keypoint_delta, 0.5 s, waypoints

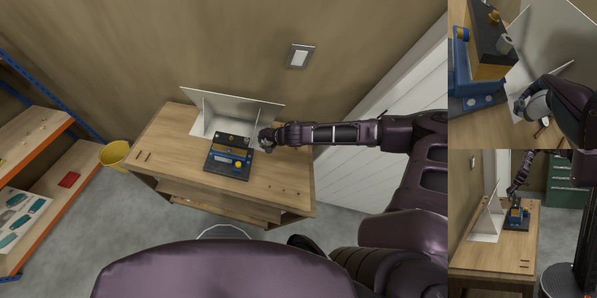R 165 534 364, 0 100 0, -40 0 92, 3, tips 13 30 104, 13 55 105, 6 36 54, -8 34 49, -18 34 44. Base. Head 0 57. Camera 652, 0 84 54, 100 0 0

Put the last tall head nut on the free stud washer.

R426404501499500504502500495t501511496i502490497m500501499r500501499l500500499 B500499500 E500500
